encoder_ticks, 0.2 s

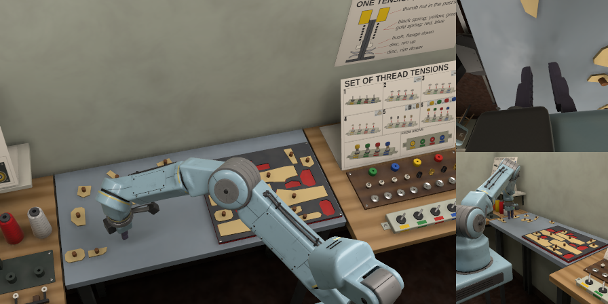R joints -29 63 33 68 -53 68 -60, 518 458 52, 0 0 -100, 96 30 0, 21. Torso joints 541. Base. Camera -252 468 1343, 59 -23 -78, -30 -95 5
1715,2763,2419,2827,1442,2825,1360,21,541,0,0,2048

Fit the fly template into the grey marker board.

1637,2817,2402,2696,1441,2894,1351,21,541,0,0,2048
